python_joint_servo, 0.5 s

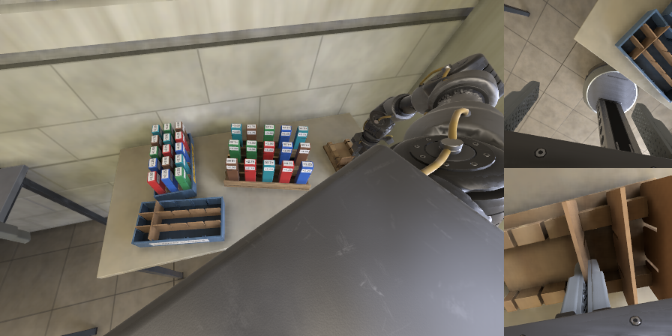R joints 64 77 -127 67 -28 15 -157, 267 -725 885, 0 0 -100, -92 38 0, 2. L joints 127 48 -122 126 -73 18 164, 430 330 1237, 0 0 -100, 0 -100 0, 110. Torso joints 937. Base. Head -35 57. Camera 107 -40 1619, 44 -31 -84, -57 -82 0
right.servo_j([1.112, 1.352, -2.217, 1.169, -0.491, 0.264, -2.740])
right.gripper.move(0.002)
left.servo_j([2.223, 0.833, -2.138, 2.198, -1.274, 0.307, 2.859])
left.gripper.move(0.110)
torso.move(0.937)
base.move(0.000, 0.000, 0.000)
head.move(-0.605, 1.001)

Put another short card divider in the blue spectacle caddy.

right.servo_j([1.384, 1.547, -2.104, 1.390, -0.859, 0.117, -2.864])
right.gripper.move(0.000)
left.servo_j([2.223, 0.834, -2.138, 2.198, -1.274, 0.307, 2.858])
